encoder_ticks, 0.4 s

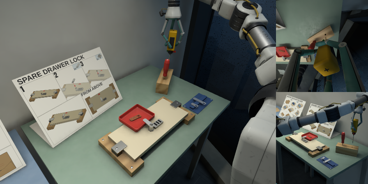R joints 126 46 -114 47 -70 110 -58, 624 -418 244, -17 8 -98, -54 -84 2, 37, tips 0 -6 195, 18 -28 184, 17 30 189. Torso joints 245. Base. Camera 83 406 625, 56 -59 -58, -71 -71 3
3481,2576,750,2587,1256,3302,1391,37,0,-6,195,18,-28,184,17,30,189,245,0,0,2048

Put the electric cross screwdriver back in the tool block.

3469,2577,752,2595,1254,3285,1400,48,0,22,179,-29,-16,173,32,-18,171,246,0,0,2048
